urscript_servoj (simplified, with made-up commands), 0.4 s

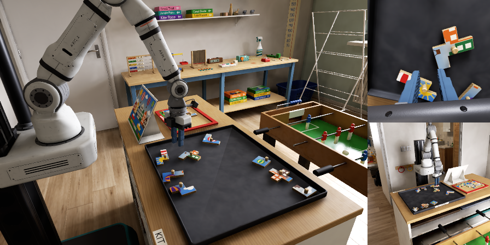R joints 10 37 121 -6 26 -27, 480 -84 70, -8 -3 -100, 38 -92 0, 28. Torso joints 552. Base. Camera 235 -860 536, 30 85 -42, 93 -36 -5
servoj([0.1729, 0.6381, 2.1166, -0.1060, 0.4584, -0.4660])
rq_move(190)
set_torso([0.552])
set_base([0.000, 0.000, 0.0000])

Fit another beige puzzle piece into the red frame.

servoj([0.2374, 0.6242, 2.2490, -0.0751, 0.3691, -0.1788])
set_base([0.000, 0.000, 0.0001])
